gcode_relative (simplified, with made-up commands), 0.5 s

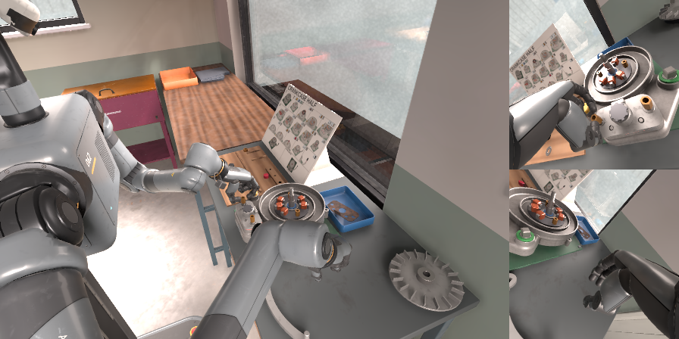R 532 -253 133, -2 -2 -100, 91 42 -2, 30, tips 17 24 124, 26 70 125, 6 70 125, -13 40 67. L 444 81 115, -1 -1 -100, -96 -27 1, 7, tips 17 -29 108, 25 -62 109, 6 -44 74, -13 -40 66. Base. Camera 286 -575 702, 24 78 -58, 93 -35 -8

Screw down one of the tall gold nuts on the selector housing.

T1 G91 G1 X0.0 Y0.0 Z0.0 A0.0 B0.0 C0.0 S29.9
T2 G91 G1 X0.0 Y-0.7 Z14.9 A0.0 B0.0 C0.0 S5.4
T2 M100 (middle) 0.0 0.1 1.2
